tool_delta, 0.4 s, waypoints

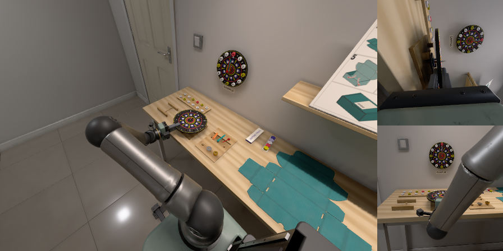R -66 618 602, 86 0 51, 0 -100 0, 8. Base. Camera 672, 0 72 70, 100 0 0

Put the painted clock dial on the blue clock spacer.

R500484500499500500492
